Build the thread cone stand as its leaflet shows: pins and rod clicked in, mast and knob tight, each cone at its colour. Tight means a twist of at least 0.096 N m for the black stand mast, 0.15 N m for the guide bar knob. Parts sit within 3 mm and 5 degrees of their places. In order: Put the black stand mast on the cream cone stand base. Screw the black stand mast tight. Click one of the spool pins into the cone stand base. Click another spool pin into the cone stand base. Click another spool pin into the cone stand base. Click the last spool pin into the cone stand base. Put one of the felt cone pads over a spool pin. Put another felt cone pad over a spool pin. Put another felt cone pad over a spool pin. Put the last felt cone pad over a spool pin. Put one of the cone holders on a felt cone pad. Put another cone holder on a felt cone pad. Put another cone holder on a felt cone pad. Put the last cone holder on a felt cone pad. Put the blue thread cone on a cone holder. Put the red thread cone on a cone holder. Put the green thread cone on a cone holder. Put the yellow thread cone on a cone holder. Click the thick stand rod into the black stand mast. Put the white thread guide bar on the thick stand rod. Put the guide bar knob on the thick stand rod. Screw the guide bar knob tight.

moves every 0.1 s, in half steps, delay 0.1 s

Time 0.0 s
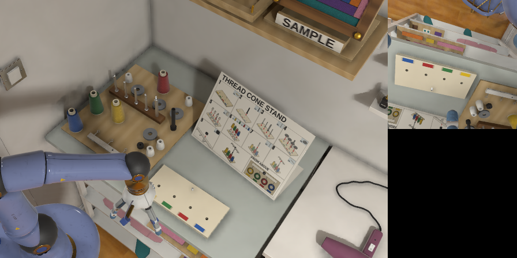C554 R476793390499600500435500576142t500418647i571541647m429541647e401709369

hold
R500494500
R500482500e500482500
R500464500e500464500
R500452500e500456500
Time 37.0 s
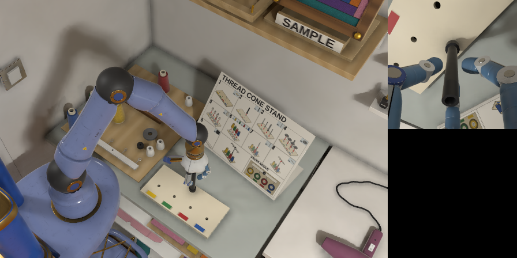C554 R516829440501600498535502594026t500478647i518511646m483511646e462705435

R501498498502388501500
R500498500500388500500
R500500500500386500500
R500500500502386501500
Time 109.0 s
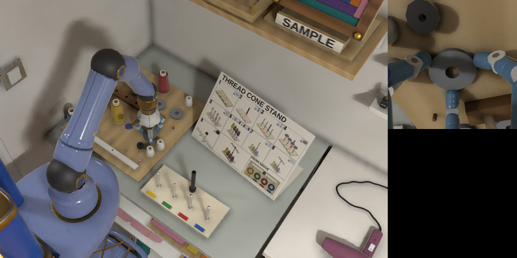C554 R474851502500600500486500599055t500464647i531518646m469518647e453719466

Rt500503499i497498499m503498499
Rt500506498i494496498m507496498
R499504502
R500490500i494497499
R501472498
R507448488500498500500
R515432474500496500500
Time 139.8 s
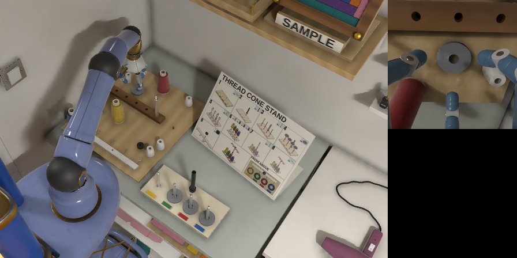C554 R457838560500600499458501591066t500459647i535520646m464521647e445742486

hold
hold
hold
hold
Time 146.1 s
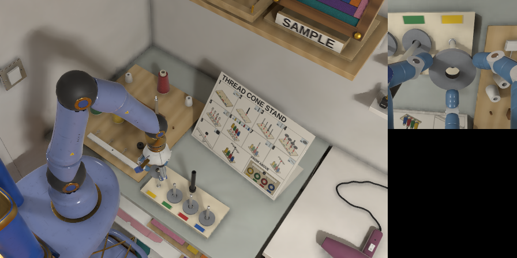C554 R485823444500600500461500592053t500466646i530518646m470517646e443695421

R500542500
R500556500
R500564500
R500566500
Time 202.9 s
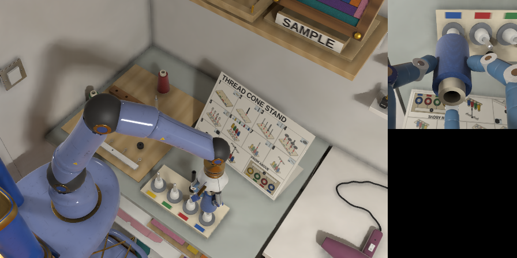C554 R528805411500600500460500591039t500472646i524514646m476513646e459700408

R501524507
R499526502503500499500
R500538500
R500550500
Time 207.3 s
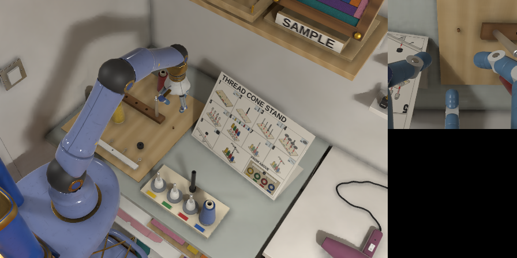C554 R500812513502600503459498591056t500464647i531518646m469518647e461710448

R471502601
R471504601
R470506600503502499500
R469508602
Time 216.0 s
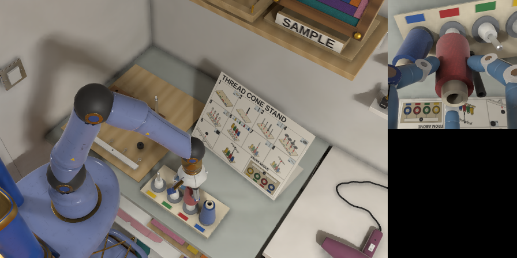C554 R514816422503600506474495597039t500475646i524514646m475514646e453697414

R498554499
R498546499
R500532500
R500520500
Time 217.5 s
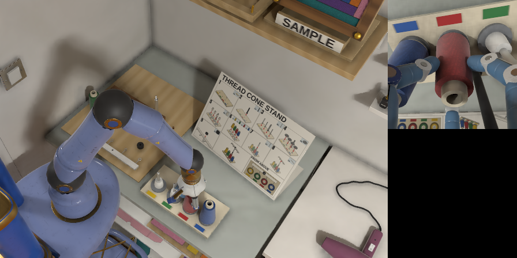C554 R514830422503600505474496597039t500475646i524514646m475514646e464702414

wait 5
R500500500500496500500t500508497i490494496m510495496
R500502500500494500500t500503499i496498499m504498499
R500502500500494500500t500499500i501500500m499500500
R500500500500494500500t500499500i501500500m499501500
Rt500498500i502500500m499501500
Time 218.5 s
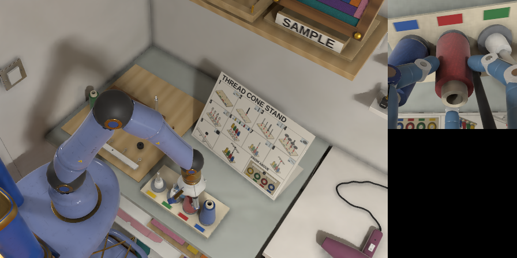C554 R514830422503600506471495596041t500474646i525515646m474514646e464702414

R500496500t500498500i502501500m499501500
R500478500t500494500i504502500m496503500
R500458500t500492500i505503500m495504500
R498444499m496502500
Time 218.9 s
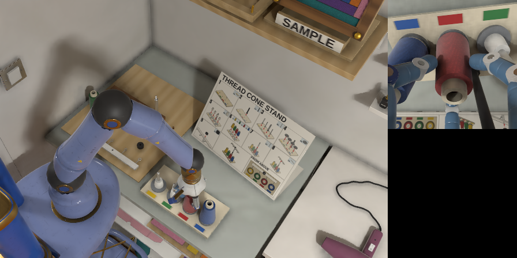C554 R514828422503600506470495595046t500471647i527516647m472516646e462702414

R497442503500498500500i502501500m499501500
R487454516
R471468533499496502500
R453478556497494501500
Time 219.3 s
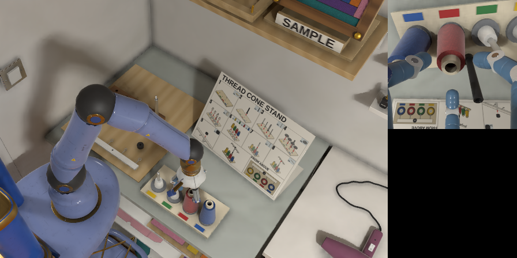C554 R513817423503600506469496595056t500464647i531518647m469518646e453697414

R440482572497494501500
R432486580499494502500
R430490581499494502500
R429492583499494502500
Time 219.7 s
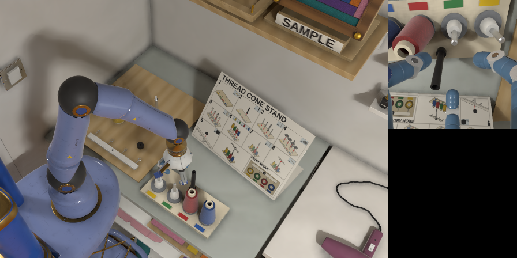C554 R501813438503600504465497594056t500464647i531518647m469518646e443694417

R429494583501494503500
R429496583501492503500
R430496581501492503500
R429498583499494502500
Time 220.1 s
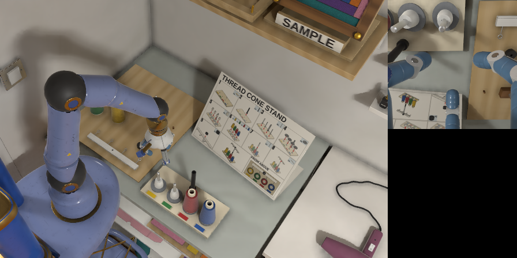C554 R485812455503600503460498592056t500464647i531518647m469518646e435693419

R429498583499494502500
R428498585501494503500
R429500583501494503500
R429500583501492503500
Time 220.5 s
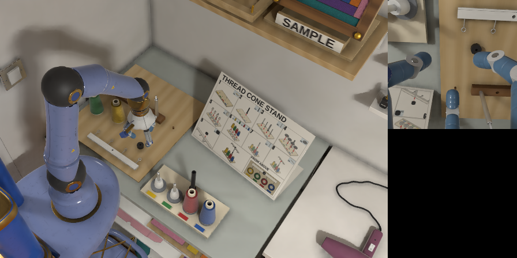C554 R470811473502600502456499590056t500464647i531518647m469518646e434693423

R428500585501492503500
R428502585501494503500
R429504583501494503500
R429504583501494503500
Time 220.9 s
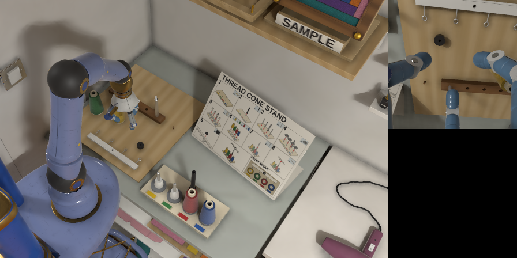C554 R455811490502600501452500588056t500464647i531518647m469518646e436695431

R427504582501494503500
R427504582499492502500
R430504581499492502500
R430508581502494501500
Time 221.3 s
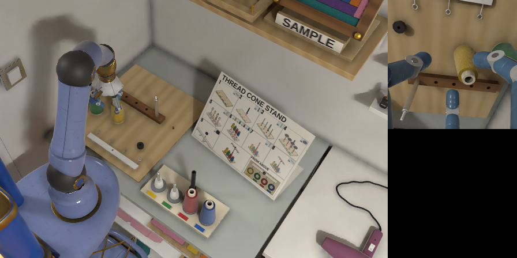C554 R439812508501600500447500585056t500464647i531518647m469518646e438699444

R430510579502494501500
R435510575501494503500
R444512568501494503500
R460514550
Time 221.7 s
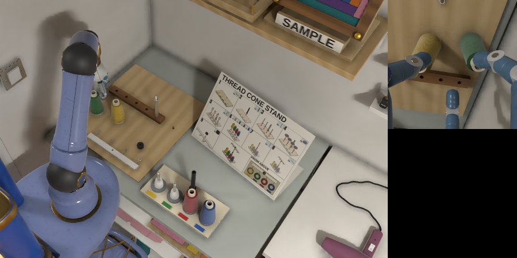C554 R424814525500600499443501582056t500464647i531518647m469518646e436707458

R474516531502498501500
R488510512
hold
R500500500
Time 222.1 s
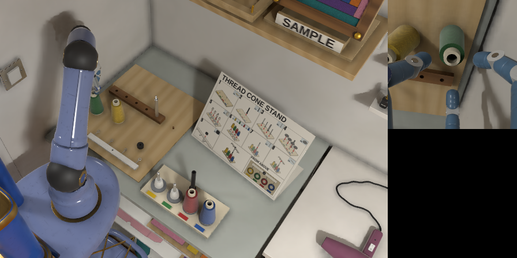C554 R418817533500600499442500581056t500464647i531518647m469518646e435712466

hold
R500502500
R501514498
R502530496500498500500
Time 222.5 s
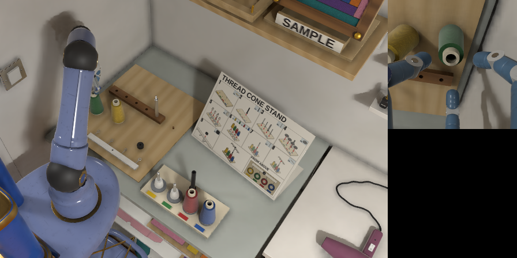C554 R418817533500600500442500581056t500464647i531518647m469518646e435712466

R501548498
R501558498
R501556498
R500544500
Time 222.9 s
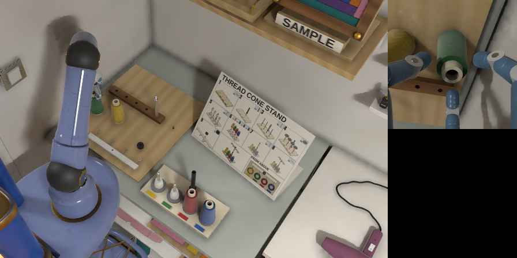C554 R418827532500600500441500581056t500464647i531518647m469518646e435715469

R500532500
R500522500
R500510500
hold
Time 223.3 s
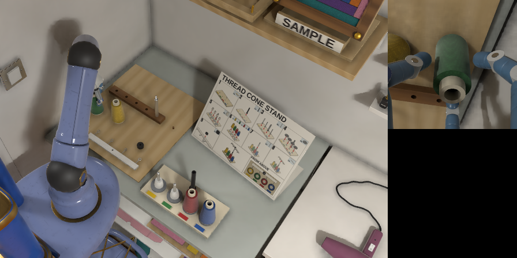C554 R418835532500600500441500581056t500464647i531518647m469518646e435719473

R500500500
hold
Rt500503500i498499500m502499500
Rt500505500i496498500m504498500
R500500500501500498500t500505500i496498500m504498500
Rt500505500i496498500m503498500
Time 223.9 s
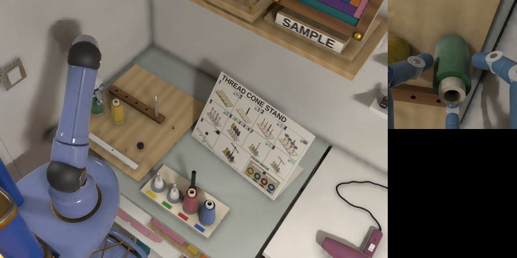C554 R418835532500600500441500581050t500468647i529517647m471517646e435719473

Rt500505500i496498500m503498500
Rt500505500i496498500m503498500
Rt500505500i496497500m503498500
Rt500499500i500499500m501499500
Rt500504498i495497498m504497498
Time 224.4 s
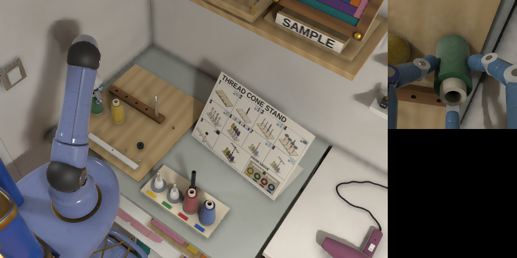C554 R418835533500600500441500581039t500474646i524514646m475515646e434719473

Rt500508497i491494496m509495497
Rt500511496i487493494m512493495
Ri488493495
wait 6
R501496498
R502484496
R504470491
R515460469500504500500
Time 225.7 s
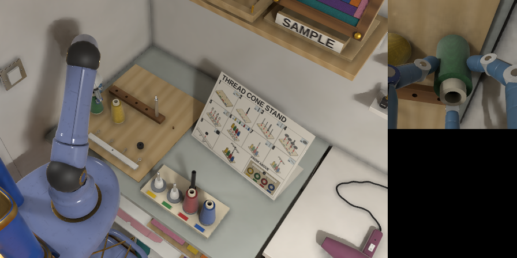C554 R418833532500600500441500581039t500474646i524514646m475514646e435718472

R526456443500506500500
R536456424499506502500
R544458414499506502500
R552464411498506499500
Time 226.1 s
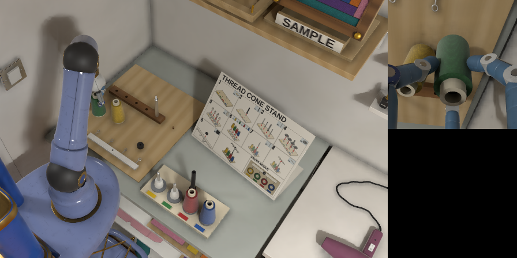C554 R424824519500600501444499583039t500474646i524514646m475514646e436709461

R554466412498506499500
R558468412497508501500
R563472411497508501500
R564474414498506499500
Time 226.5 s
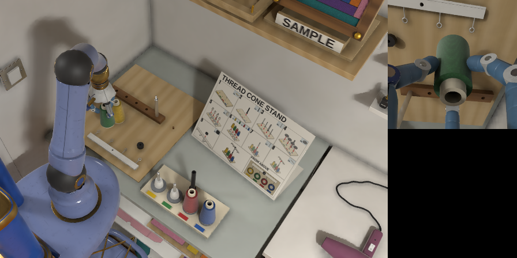C554 R436816500500600501449499586039t500474646i524514646m475514646e436699443

R565474416498506499500
R567474415498506499500
R571476417498506499500
R572478419496508498500
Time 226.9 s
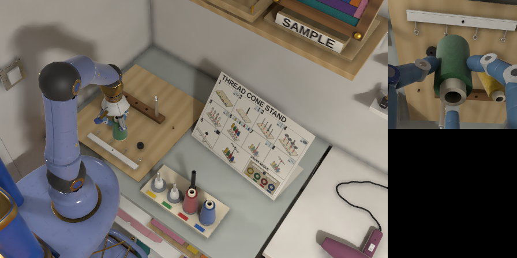C554 R450811482500600502453499588039t500474646i524514646m475514646e431693427

R574478420496508498500
R577478419498506499500
R576480421498506499500
R578482422498506499500
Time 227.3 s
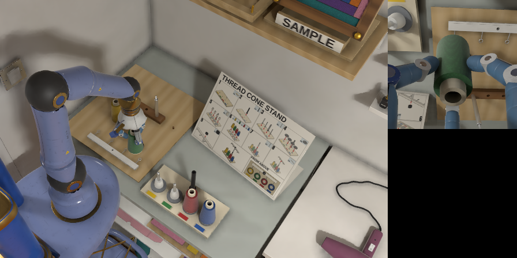C554 R466807465500600501457499590039t500474646i524514646m475514646e426692418

R581484423498506499500
R581486423496508498500
R581488425496508498500
R577492428498506499500
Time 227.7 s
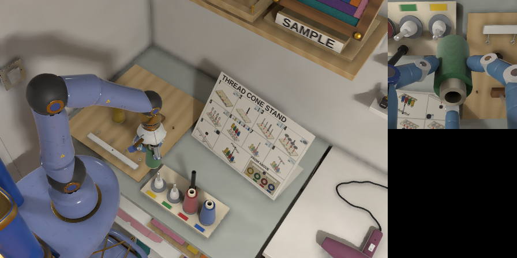C554 R483803449500600501462499593039t500474646i524514646m475514646e427692415

R574494431498506499500
R560500443
R545506460499504497500
R527508477
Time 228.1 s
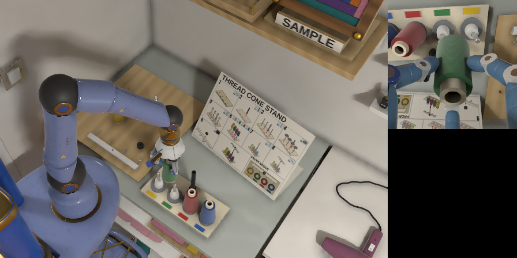C554 R496803437499600501465499594039t500474646i524514646m475514646e434692416

R514508488
R504506495498500499500
R501502498
hold
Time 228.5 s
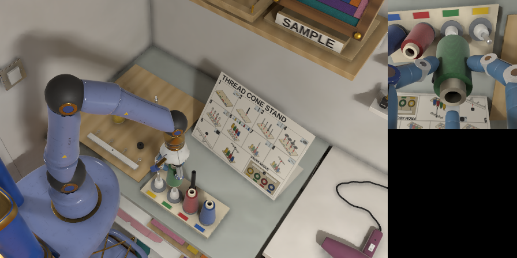C554 R499805434500600500466500594039t500474646i524514646m475514646e437693416

hold
R500508496
R500518494
R500522496
R501526498
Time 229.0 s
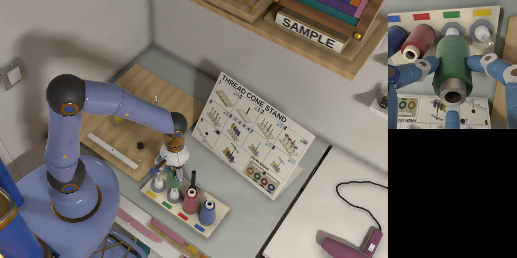C554 R499807433500600500466500594039t500474646i524514646m475514646e438693417

R500540500
R500552500
R500558500
R500560500e550516505
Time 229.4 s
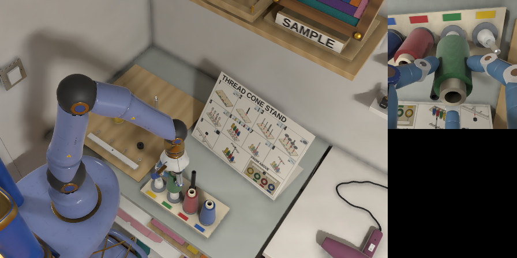C554 R499815433500600500466500594039t500474646i524514646m475514646e444695418

R499554502e546516504
R500544500e536514506
R500532500m512494496e526512506
R500520500e516508504
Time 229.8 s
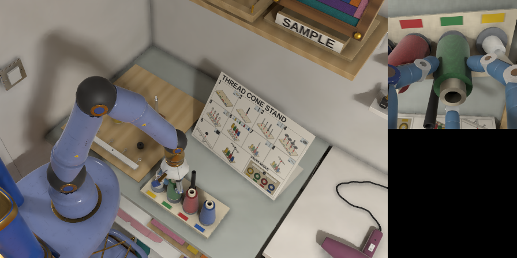C554 R499827433500600500466500594039t500474646i524514646m475514646e454698420

R500510500e507504503
hold
hold
R500500500502496501500t500507498i491495497m509495497
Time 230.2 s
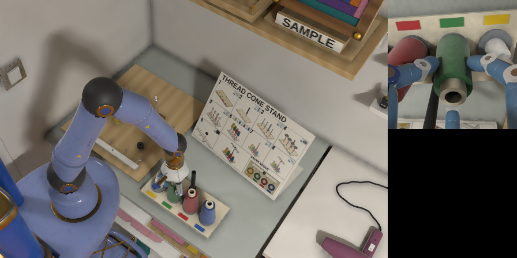C554 R500830433500600500466500594039t500474646i524514646m476515646e456699421

R500498500502492501500t500502499i497498499m503498499
R500498500500494500500t500499500i501500500m499500500
R500498500500496500500t500499500i501501500m499501500
R498498499500496500500t500498500i501501500m499501500
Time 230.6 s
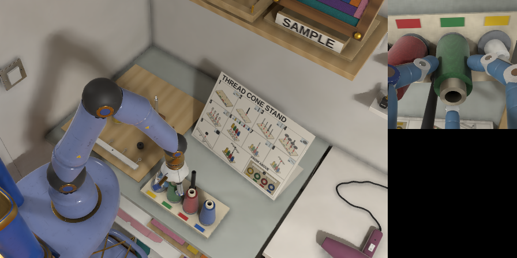C554 R500830433500600501463499593041t500473646i525514646m475515646e456699420

R500494500t500498500i502501500m498501500
R500478500t500494500i505503500m495503500
R500460500t500493500m495503500
R498446499m497501500
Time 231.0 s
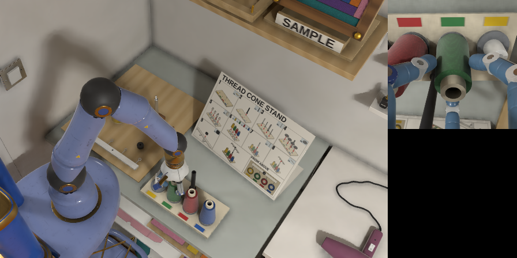C554 R500828433500600501461499592047t500470646i527516646m472516646e455698420

R497442501m499500500
R489452515
R480464533
R466474555
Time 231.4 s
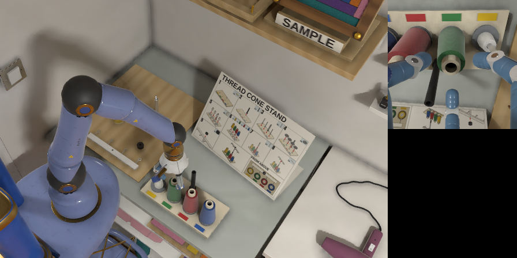C554 R498817434500600501461499592055t500464646i531518647m469518646e445695418

R452480573500502500500
R443486585
R443490587
R443492587
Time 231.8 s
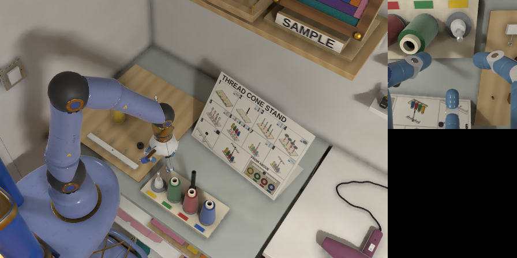C554 R489812449501600500462500593055t500464646i531518647m469518646e437693419

R442494588502502501500
R441496590
R442498588
R444498589501500503500
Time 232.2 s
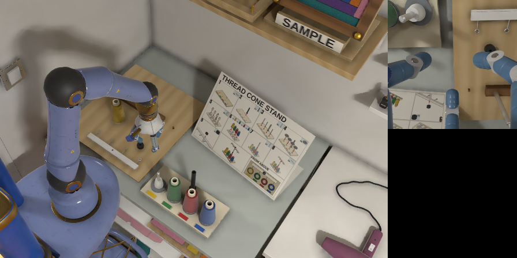C554 R478811465501600500463501593055t500464646i531518647m469518646e435693423

R442500588503502503500
R442500588
R442502588
R442504588
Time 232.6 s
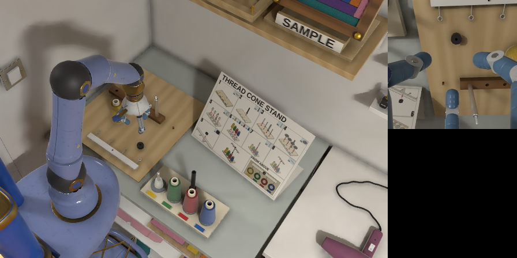C554 R464810486500600500464500593055t500464646i531518647m469518646e437695430

R444506587502502501500
R443508587
R443508587502502501500
R447510580
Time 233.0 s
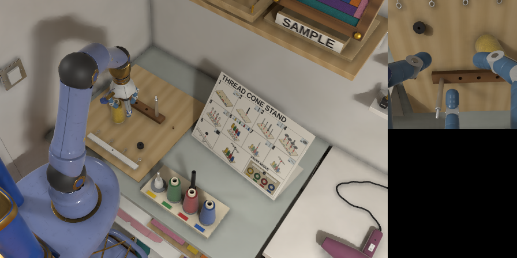C554 R452812505500600500465500594055t500464646i531518647m469518646e440699442

R457514569
R469518550
R478516532
R489510515
